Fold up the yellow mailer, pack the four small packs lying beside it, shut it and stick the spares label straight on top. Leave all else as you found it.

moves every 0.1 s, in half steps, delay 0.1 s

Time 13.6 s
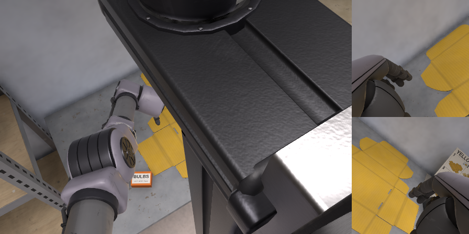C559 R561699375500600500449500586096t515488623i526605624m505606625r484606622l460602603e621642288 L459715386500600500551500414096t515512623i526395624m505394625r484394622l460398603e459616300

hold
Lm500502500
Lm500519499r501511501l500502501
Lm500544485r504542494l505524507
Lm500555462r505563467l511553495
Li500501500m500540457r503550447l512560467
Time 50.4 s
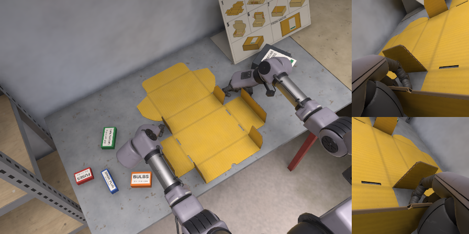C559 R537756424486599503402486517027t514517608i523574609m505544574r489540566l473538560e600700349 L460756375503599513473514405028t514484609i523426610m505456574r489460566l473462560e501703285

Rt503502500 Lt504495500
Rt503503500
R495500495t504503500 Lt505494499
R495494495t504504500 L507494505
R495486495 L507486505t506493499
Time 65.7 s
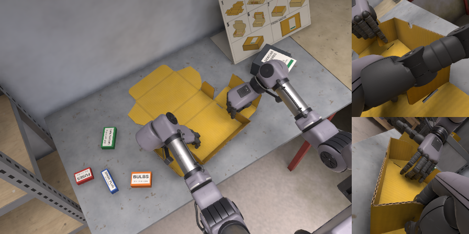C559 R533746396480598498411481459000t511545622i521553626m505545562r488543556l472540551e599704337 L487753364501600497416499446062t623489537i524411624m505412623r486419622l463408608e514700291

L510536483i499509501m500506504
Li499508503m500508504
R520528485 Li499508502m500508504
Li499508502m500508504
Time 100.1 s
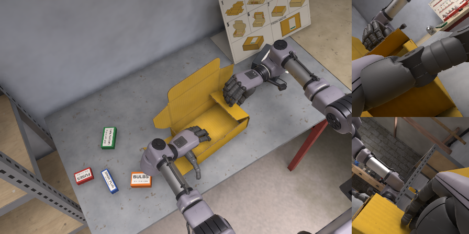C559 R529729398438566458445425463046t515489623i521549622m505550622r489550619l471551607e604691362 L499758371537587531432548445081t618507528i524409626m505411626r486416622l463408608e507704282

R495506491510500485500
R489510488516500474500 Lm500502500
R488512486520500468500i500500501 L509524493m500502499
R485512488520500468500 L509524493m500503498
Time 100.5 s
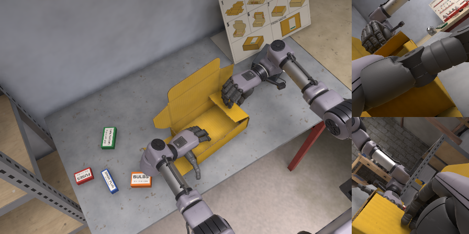C559 R527731397449579465435438456045t515490624i521549622m505550622r489550619l471551607e602694357 L499758371537587532432549445081t618507528i524409626m505412626r486416622l463408608e507703282

R485512488520500468500 Lm500503497
R485514488520500468500
R487520488522500469500i500501500 Lt499500499m500501499
R489524488522500469500i500502500 Lm500499501
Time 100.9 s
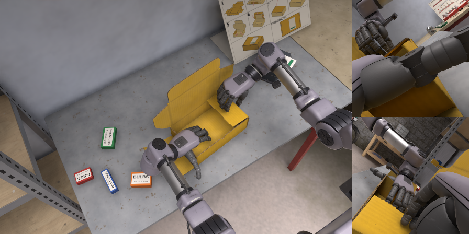C559 R525734395465591476425458449045t516490624i521549623m505550622r489550619l471551607e597696352 L500758371536588532432548445080t618507528i524409626m505414623r486416622l463408608e507704282

R489526490520500468500i500504501 Lt500500499m500498503
R493530491520498470500i500502500 Lm500500503
R500538498519490476500i500499499 Lm500501503
R508542503518486484500 Lm500501500
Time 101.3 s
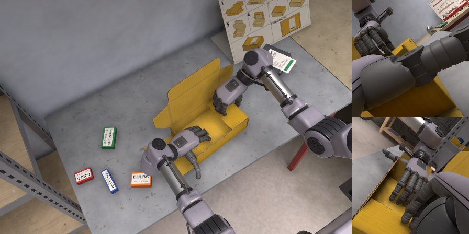C559 R524739395486599491419483444047t516489623i521552623m505549622r489550619l471551607e588695346 L499758371537587532432548445081t618507527i524409626m505412626r486416622l463408608e507704282

R513536512523490497500i500498500m500502501 Lt500501501
R516526514527496508500 Lm500501498
R516518512530500516500 Lt500501500
R513510510530500520500 Lt499501499m500502498
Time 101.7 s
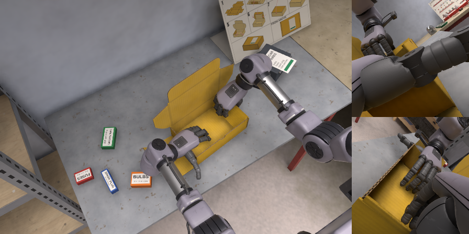C559 R526746398484598509422493438045t516491624i521551623m505551622r489550619l471551607e588698341 L499758371537588531432548445081t618506528i524409626m505412624r486416622l463408608e507704282

R509506505529498524500i500497498m500499499 Lm500501500
R507502505527498528500i500495497 Lm500500501
R508502503524496530500i499493497 Lt500500499m500499502
R507502505524496530500 Lm500499503
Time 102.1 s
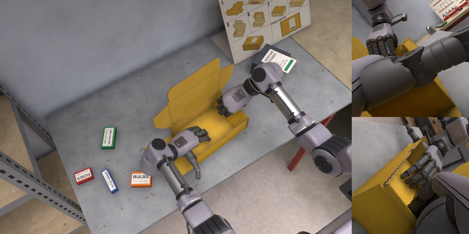C559 R526746400468591525424491436045t516491624i521552623m505551622r489550619l471551607e593703335 L499758370536588531432548445081t618507527i524409626m505412624r486416622l463408608e507704282

R509504505524494530500
R509508505522494531500 Lm500500502
R509512505520492529500i499493497 Lm500502501
R509516507517492524500 Lm500503500
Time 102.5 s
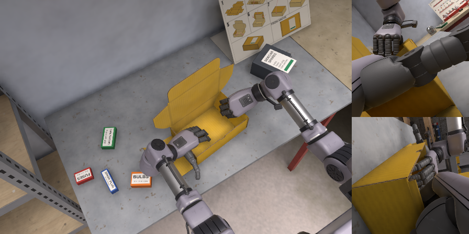C559 R526746401449578537429486431045t516491624i521551623m505550622r489550619l471551607e602707331 L499758370537587532432549445082t618507527i524409626m505410627r486416622l463408608e507703282

R509524505508494517500 Lm500504498
R512530504501494510500 Lm500504497
Ri500495498
Lm500503498
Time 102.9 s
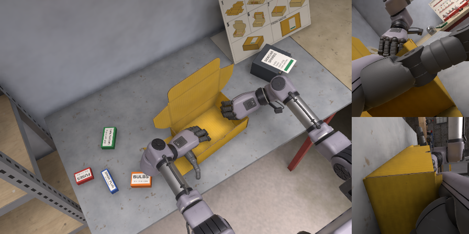C559 R526749401439569538434482427045t516491624i521551623m505550622r489550619l471551607e607708332 L499758371537588532432548445081t618507527i524409626m505413624r486416622l463408608e507704282

hold
R508510501 Lm500500501
Ri499493497m500492494r501492495 Lm500499503
Lm500500503
Rm500492494r501492495 Lm500500503
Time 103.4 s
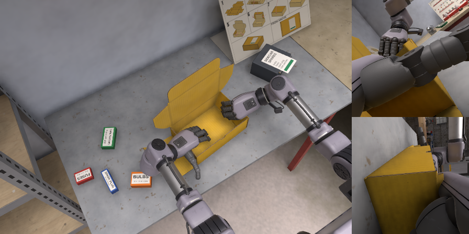C559 R526749401439570538434482427043t516491624i521550623m505547619r489544615l471551607e607708332 L499758370537587532432548445081t618507527i524409626m505412625r486416622l463408608e507704282

Rm500492494r501492495 Lm500499503
Rr501492494
Ri500494498m500492494 Lm500500501
Rr501493494 Lm500502498
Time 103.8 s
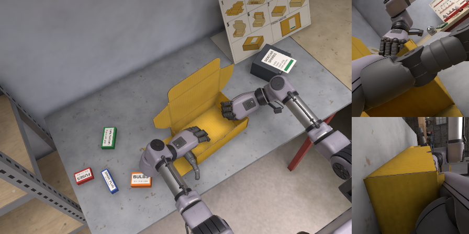C559 R526749401439570538434482427040t516491624i521548622m505545617r490542614l471551607e607708332 L499758370537587532432549445082t618507527i524409626m505410627r486416622l463408608e507704282

Rm500493494r501493494 Lm500501497
hold
Lt500500501m500501497
Lm500501500
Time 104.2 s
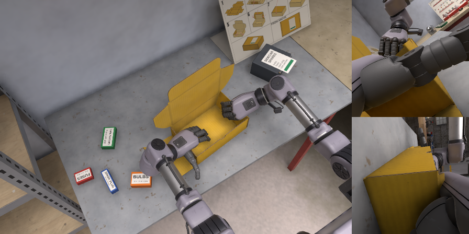C559 R526749401439570537434482427039t516491624i520546622m505544616r490540612l471551607e607708332 L499758370536588531432548445081t618507527i524409626m505412624r486416622l463408608e507704282

Lm500500501
hold
Ri500500499m500494495r500495496 Lm500500502
Rm500493494r501493494
Ri500499499 Lm500501502
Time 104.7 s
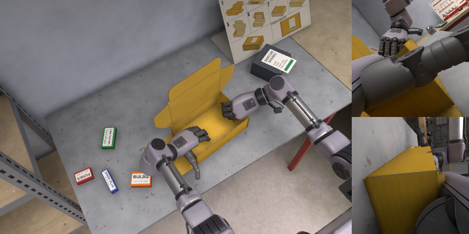C559 R526749401439570538434482427039t516491624i520546621m505543615r490540612l471551607e607708332 L499758370537588531432548445081t618507527i524409626m505411625r486416622l463408608e507703282

hold
Ri500499499
Lm500502500
Lm500503499
Lm500503498
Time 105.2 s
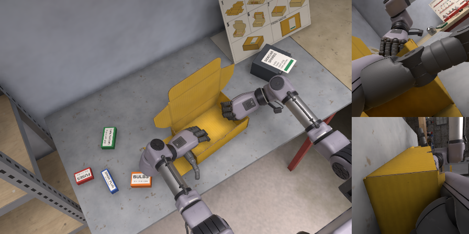C559 R526750401439570537434482427038t516491624i520546621m505543615r490539611l471551607e607708332 L499758370537587532432549445081t618507527i524409626m505411626r486416622l463408608e507703282

Lm500503497
hold
Lm500501499
Lm500499502
Lm500499503
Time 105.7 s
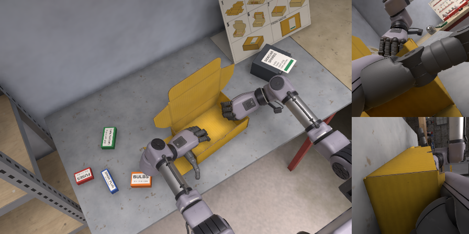C559 R526750401440570537434483427038t516491624i520546621m505543615r490539611l471551607e607708332 L499758370536588531432548445080t618507527i524409626m505413624r486416622l463408608e507703282

Ri500497498r500496496 Lm500500503
Ri500496497m500493494r501493494 Lm500500503
Lm500501502
Lm500502501
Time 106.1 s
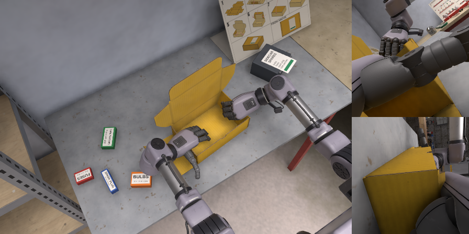C559 R526750401440570538434483427037t516491624i520544619m505541614r490538610l471551607e607708332 L499758371537587531432549445082t618507527i524409626m505410627r486416622l463408608e507703283

Lm500505499
Rr500495495 Lm500505498
Rm500494495 Lm500504497
hold
Lm500504497
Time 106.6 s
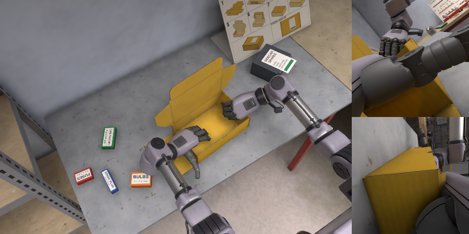C559 R526750401440570538434483427035t516491624i520543618m505540613r490537609l471551607e607708332 L499758371537588531432548445081t618507527i524409626m505412625r486416622l463408608e507703283

Lm500503499
Lm500502500
Lm500500503
Lm500501503
R510508501i500498499r500495495 Lm500501503
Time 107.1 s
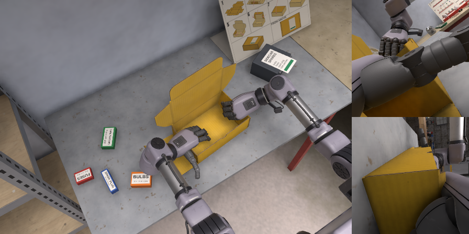C559 R526750401439570538434483427035t516491624i520543618m505540613r490536608l471551607e607708332 L499758371537588531432548445080t618507527i524409626m505414624r486416622l463408608e507703283

R510512501 Lm500500503
R510518499i500498498r500495495 Lm500498503
R510524499r500494495 Lm500496502
R510528499i500498499m500495496 Lm500497501
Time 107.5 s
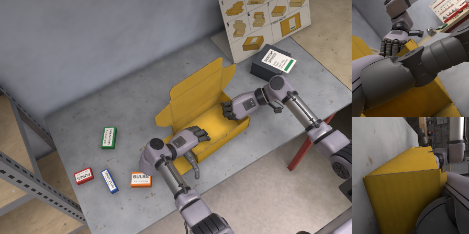C559 R526750401440571538434483427034t516491624i520541616m505538611r490535607l471551607e607708332 L499758371538587531432549446082t618507527i524409626m505411627r486416622l463408608e507703283

R512532500 Lm500499499
R512534500 Lm500501497
R512536500 Lm500500497
R512536498 Lm500502498
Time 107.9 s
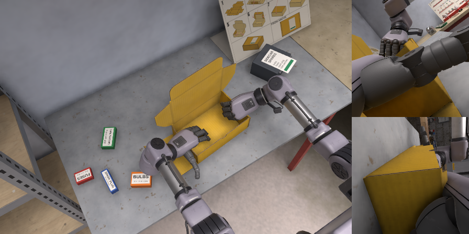C559 R526751402443572538432484428031t516491624i520540616m505536610r490534606l471551607e606708332 L499758371537588531432548445082t618507527i524409626m505410625r486416622l463408608e507703283

R512536498m500497497 Lm500501500
R506500497500498500500m500497497r500496496 Lm500501501
Rr500496495
R502500498m500497496r500495495 Lm500501501
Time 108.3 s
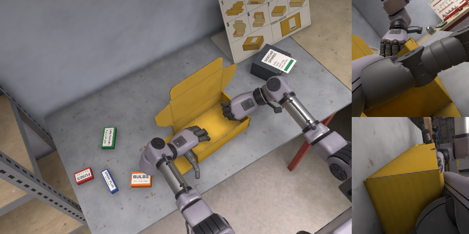C559 R527751401446575538431487429030t516491624i520540616m505533607r490532604l471551607e604708331 L499758371537588531432548445082t618507527i524409626m505411625r486416622l463408608e507703283

Rm500497496 Lm500502501
Rm500497496r500496495 Lm500502502
R506504499m500496496r500496495 Lm500503501
R506512499r500495495
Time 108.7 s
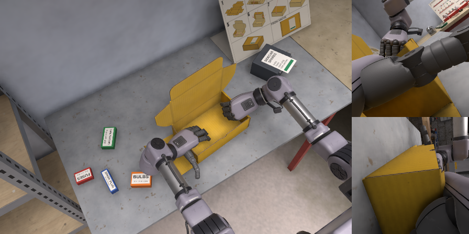C559 R526751401444573538432485428029t516491624i520540616m505531605r490531602l471551607e605708332 L499758371537587531432549445081t618507527i524409626m505411626r486416622l463408608e507703283

R508518499 Lm500503500
R508524499 Lm500503499
R510530499 L512524489
R510536499 Lm500504498
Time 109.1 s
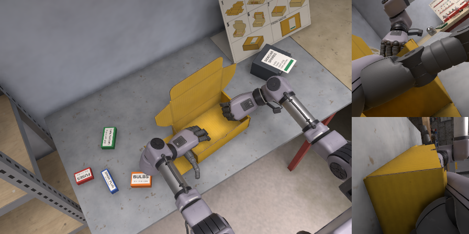C559 R526752401444574538432486428029t516491624i520540616m505531604r490530601l471551607e604707332 L499758371537587531432549445081t618507527i524409626m505412625r486416622l463408608e507703283

R510538499m500497497
R510538499
Lm500501501
R510536497501500508500 Lm500500502
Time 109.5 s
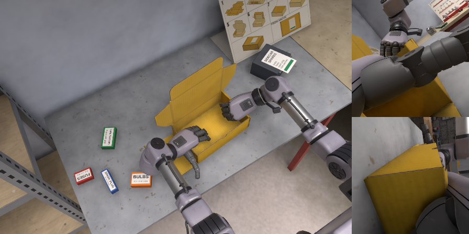C559 R526752401446575538432487428029t515491624i520540616m505531603r490530601l471551607e604707332 L499758371537588531432548445081t618507527i524409626m505413624r486416622l463408608e507703283

Lm500499503
hold
Lm500499503
R512534498 Lm500500501
R518526498 Lm500501500
R524518501 Lm500503498
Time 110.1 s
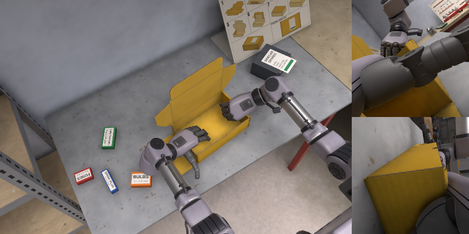C559 R526752402446575538431487429029t515491624i520540616m505531604r490530601l471551607e604707332 L499758371538587531432549445082t618507527i524409626m505410627r486416622l463408608e507703283

R530512502 Lm500503497
R532508502
R528508502 Lm500504497
Lm500504499
